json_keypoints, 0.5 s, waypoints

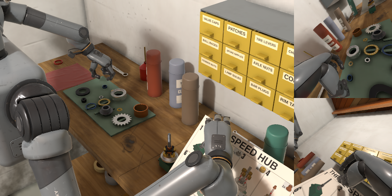R 472 -359 1131, 62 55 -56, 40 39 83, 12, tips 17 32 124, 25 61 124, 6 61 124, -14 61 121. L 551 378 950, 2 0 -100, -66 75 -1, 17, tips 17 -23 108, 26 -69 110, 6 -44 75, -13 -40 66. Base. Camera -139 -918 1780, 48 68 -54, 80 -60 -5
{"right": {"points": [398.1, -425.1, 1198.0, 465.7, -365.0, 1117.5, 478.7, -352.4, 1144.4], "thumb": [16.7, 32.3, 123.6], "index": [24.8, 61.2, 124.5], "middle": [5.6, 61.4, 124.3], "ring": [-13.9, 61.4, 121.3]}, "left": {"points": [549.1, 377.7, 1069.7, 538.8, 392.2, 949.5, 563.4, 363.9, 949.9], "thumb": [17.1, -22.7, 107.8], "index": [26.0, -69.3, 109.6], "middle": [5.6, -44.1, 74.6], "ring": [-13.1, -39.9, 66.3]}, "base": [0.0, 0.0, 0.000]}

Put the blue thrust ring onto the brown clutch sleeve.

{"right": {"points": [398.2, -425.1, 1197.9, 465.8, -365.0, 1117.4, 478.8, -352.3, 1144.3], "thumb": [17.1, 31.9, 123.3], "index": [24.7, 61.4, 124.5], "middle": [5.6, 60.7, 124.6], "ring": [-13.9, 61.3, 121.3]}, "left": {"points": [550.2, 376.4, 1025.5, 539.7, 390.6, 905.4, 564.2, 362.6, 905.7], "thumb": [17.2, -22.6, 107.8], "index": [25.8, -69.3, 109.6], "middle": [5.6, -44.1, 74.2], "ring": [-13.3, -40.0, 65.6]}}
